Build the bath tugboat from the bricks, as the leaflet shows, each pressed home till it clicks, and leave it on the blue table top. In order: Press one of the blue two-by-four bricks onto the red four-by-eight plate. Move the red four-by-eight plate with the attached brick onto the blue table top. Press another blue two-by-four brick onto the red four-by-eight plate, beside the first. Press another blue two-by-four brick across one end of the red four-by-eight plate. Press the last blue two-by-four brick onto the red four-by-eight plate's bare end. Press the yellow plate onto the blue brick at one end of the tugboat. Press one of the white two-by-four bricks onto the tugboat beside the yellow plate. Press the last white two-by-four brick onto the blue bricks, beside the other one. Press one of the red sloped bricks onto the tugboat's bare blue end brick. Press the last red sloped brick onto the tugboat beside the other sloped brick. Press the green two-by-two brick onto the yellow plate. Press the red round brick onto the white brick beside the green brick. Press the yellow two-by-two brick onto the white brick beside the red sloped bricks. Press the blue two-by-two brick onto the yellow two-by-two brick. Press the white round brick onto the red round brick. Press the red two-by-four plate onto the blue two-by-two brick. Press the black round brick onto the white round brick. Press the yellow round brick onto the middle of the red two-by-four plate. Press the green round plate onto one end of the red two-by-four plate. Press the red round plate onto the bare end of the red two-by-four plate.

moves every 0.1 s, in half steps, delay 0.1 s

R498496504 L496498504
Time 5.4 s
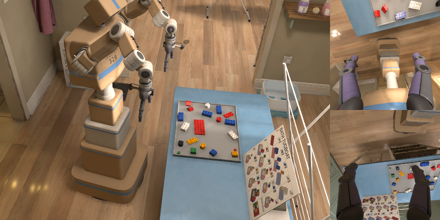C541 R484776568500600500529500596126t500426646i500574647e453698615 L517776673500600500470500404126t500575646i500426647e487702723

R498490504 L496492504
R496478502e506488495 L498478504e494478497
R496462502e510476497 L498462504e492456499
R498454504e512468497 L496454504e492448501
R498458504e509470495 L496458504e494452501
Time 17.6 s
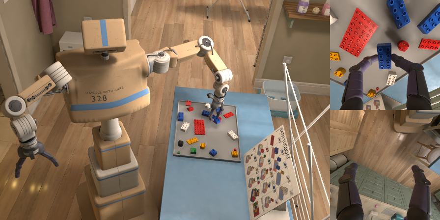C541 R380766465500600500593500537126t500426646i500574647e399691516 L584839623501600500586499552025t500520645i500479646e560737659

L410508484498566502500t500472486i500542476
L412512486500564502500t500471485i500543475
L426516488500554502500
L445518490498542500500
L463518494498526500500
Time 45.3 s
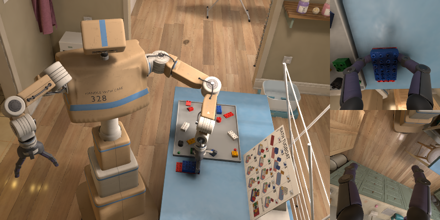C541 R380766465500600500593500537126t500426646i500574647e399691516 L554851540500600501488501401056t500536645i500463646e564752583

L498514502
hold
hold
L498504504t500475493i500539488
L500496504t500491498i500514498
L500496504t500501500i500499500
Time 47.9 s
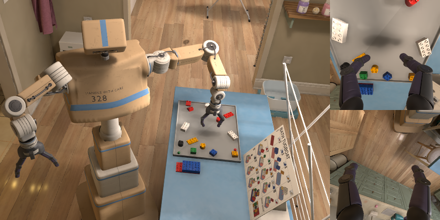C541 R380766465500600500593500537126t500426646i500574647e399691516 L581834607499600500599501513070t500543646i500456646e565737653

L533502597502428500500
L533504593500428498500
L533504595500428498500e472500537
L535506595502428498500e479504529
L533510591502430500500e488506518
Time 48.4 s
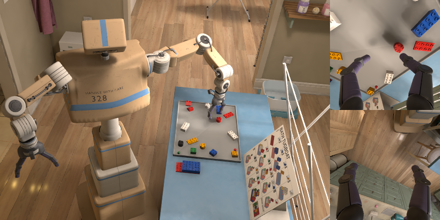C541 R380766465500600500593500537126t500426646i500574647e399691516 L591835632499600499570501571070t500543646i500456646e557736663

L533514593500428500500e491508513
L532516589500430498500e495514509
L527518575502442498500e504516500
L521520562502454498500e507518493
L513520541502470498500
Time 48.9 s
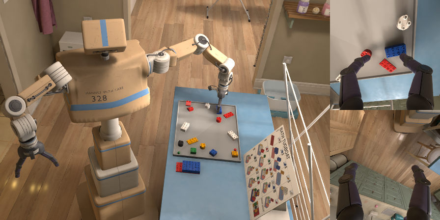C541 R380766465500600500593500537126t500426646i500574647e399691516 L600840654499600500517500599070t500543646i500456646e556739664

L507516521500484498500
L501508508500494500500
hold
hold
hold
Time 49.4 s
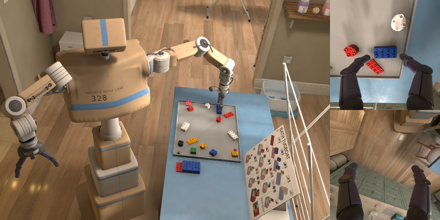C541 R380766465500600500593500537126t500426646i500574647e399691516 L601844658500600500506500600070t500543646i500456646e557741663

hold
L496502500
L496510500
L498520500
L498524500
L498518500
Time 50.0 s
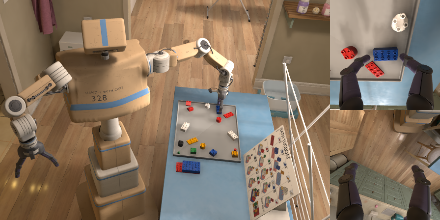C541 R380766465500600500593500537126t500426646i500574647e399691516 L601848658500600500506500600070t500543646i500456646e558743662

L496512500
hold
hold
hold
Lt500495500i500505500
hold
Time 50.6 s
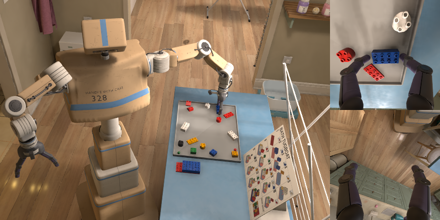C541 R380766465500600500593500537126t500426646i500574647e399691516 L601850658500600500506500600070t500543646i500456646e559744661

Lt500495500i500505500
Lt500496500i500505500
Lt500488498i500518497
Lt500476494i500535490
Lt500468490i500545483
L498488500t500472492i500539487
L496476496t500475494i500536490
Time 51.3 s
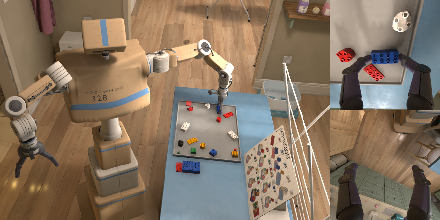C541 R380766465500600500593500537126t500426646i500574647e399691516 L601850658500600500506500600057t500536646i500463646e559744661

L484464482t500479495i500531492
L471460461t500482496i500527494
L456462437t500483497i500525495
L446466418500502500500t500484497i500523495
L441472408t500485498i500523496e495502507
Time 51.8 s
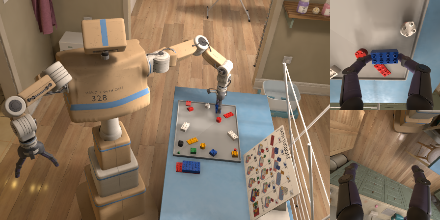C541 R380766465500600500593500537126t500426646i500574647e399691516 L595841647500600500506500600058t500537646i500462646e554739667

L441478408e504506496
L439482404500502502500e516510482
L439486404t500485497i500522496e529504469
L438488402e535504458
L436488401498502502500
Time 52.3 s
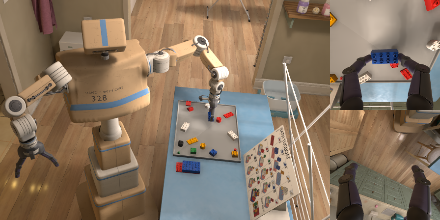C541 R380766465500600500593500537126t500426646i500574647e399691516 L579837622501600501508499600058t500537646i500462646e559741662

L436490401
L437494407
L439494406t500486497i500521496
L439494404500502500500
L439496404
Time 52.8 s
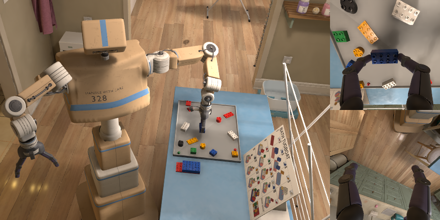C541 R380766465500600500593500537126t500426646i500574647e399691516 L563835596500600501509499600058t500537646i500462646e571740638

L439498404
L436498403498502502500e513498368
L436500403e500494365
L439502404
L436506403t500482496i500526494
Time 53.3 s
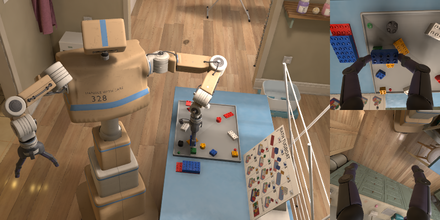C541 R380766465500600500593500537126t500426646i500574647e399691516 L547836570500600501511499599058t500537646i500462646e573740603

L439508406498502500500t500472492i500541486
L441512410t500466488i500548480
L451516425t500466488i500549480
L459520440
L474518463
